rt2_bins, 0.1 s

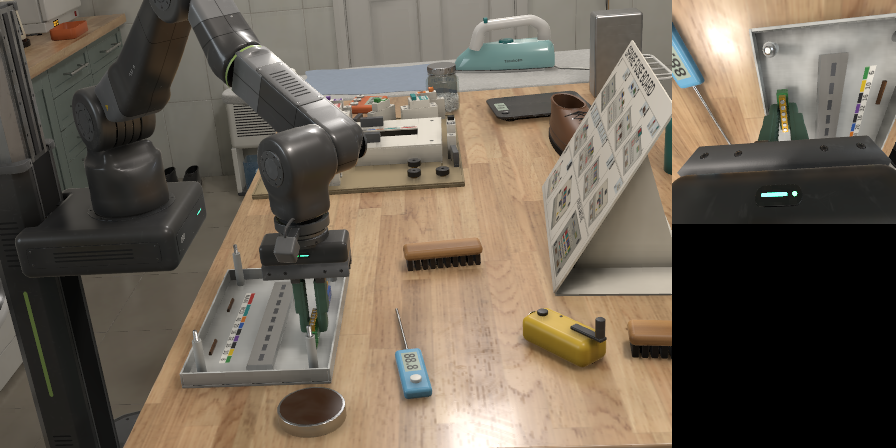R 476 -522 898, 0 0 -100, -100 0 0, 13. Base. Camera 652 -1546 1460, -12 92 -38, 99 9 -10

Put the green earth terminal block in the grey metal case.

0 128 128 125 128 128 128 254 128 128 128
